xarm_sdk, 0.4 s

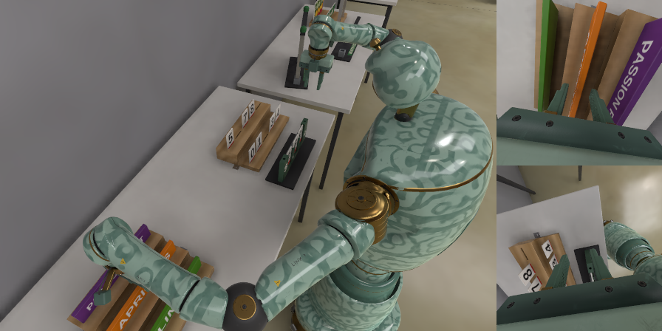R 441 -298 1052, 0 0 -100, -99 -15 0, 40. L 477 582 957, 0 0 -100, 99 16 0, 40. Base. Camera 89 668 1695, 38 -56 -74, -83 -55 -1
right.set_servo_cartesian([440.9, -297.9, 1051.7, -180.0, 0.2, -81.7])
right.set_gripper_position(308)
left.set_servo_cartesian([477.0, 581.8, 957.3, -179.8, 0.0, 99.0])
left.set_gripper_position(310)
base.move(0.0, 0.0, 0.0)

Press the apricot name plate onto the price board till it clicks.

right.set_servo_cartesian([454.1, -351.9, 1054.4, -179.9, -0.3, -81.7])
left.set_servo_cartesian([476.5, 582.1, 921.8, -180.0, 0.0, 99.1])
